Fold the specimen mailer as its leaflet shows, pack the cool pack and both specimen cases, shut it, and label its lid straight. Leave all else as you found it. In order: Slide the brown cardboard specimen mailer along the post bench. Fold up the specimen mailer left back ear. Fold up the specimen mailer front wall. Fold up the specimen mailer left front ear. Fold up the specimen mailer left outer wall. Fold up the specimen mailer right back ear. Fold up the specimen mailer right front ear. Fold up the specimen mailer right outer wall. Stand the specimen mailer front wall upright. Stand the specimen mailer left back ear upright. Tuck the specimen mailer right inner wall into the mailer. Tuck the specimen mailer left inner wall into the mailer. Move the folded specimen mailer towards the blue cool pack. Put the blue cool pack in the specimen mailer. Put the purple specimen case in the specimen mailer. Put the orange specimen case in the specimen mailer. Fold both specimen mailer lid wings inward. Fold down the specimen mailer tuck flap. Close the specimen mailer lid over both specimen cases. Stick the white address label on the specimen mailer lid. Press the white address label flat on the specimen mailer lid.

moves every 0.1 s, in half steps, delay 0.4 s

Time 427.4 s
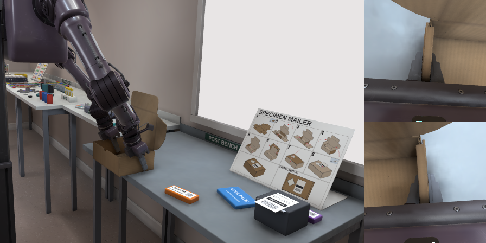C513 R469630566532591525562500421009e451539471 L433628613533591526562500421009e359525644

L496526503
hold
hold
hold
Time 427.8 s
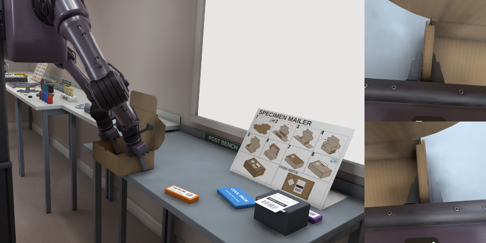C513 R469630566532591525562500421009e451539472 L433630613533591525561500421010e359526644

hold
hold
hold
R501498503 L497508501
